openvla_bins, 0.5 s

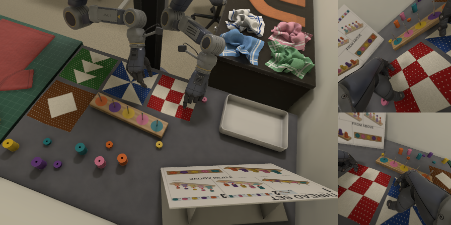R -90 -136 859, 30 58 76, -34 81 -49, 30, tips 15 15 124, 15 78 125, 6 43 74, -10 40 66, -21 40 59. L 79 -61 865, -12 46 88, 33 -81 48, 48, tips 15 -4 124, 15 -90 126, 6 -43 74, -10 -41 66, -21 -39 59. Base. Camera 740, 9 -49 -87

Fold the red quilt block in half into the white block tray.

124 126 128 127 129 127 81 128 128 128 128 128 128 128 128 128 128 128 128 128 128 128 128 128 128 125 134 126 125 128 128 128 128 128 128 128 128 128 128 128 128 128 128 128 128 128 128
